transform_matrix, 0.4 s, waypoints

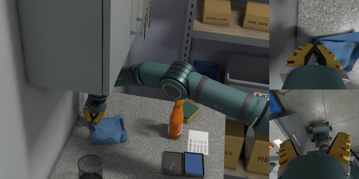R 459 75 248, 0 0 -100, 0 -100 0, 87. L 213 863 36, -2 16 -99, 18 -97 -16, 0. Camera -905 384 1058, 78 22 -59, 31 -95 5
right matrix: 1.000 0.000 0.000 0.459 0.000 -1.000 0.000 0.075 0.000 0.000 -1.000 0.248; gripper: 0.087
left matrix: 0.983 0.183 -0.017 0.213 0.183 -0.969 0.164 0.863 0.014 -0.164 -0.986 0.036; gripper: 0.000

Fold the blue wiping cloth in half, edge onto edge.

left matrix: 0.942 0.335 -0.023 0.209 0.334 -0.932 0.137 0.866 0.024 -0.136 -0.990 0.024
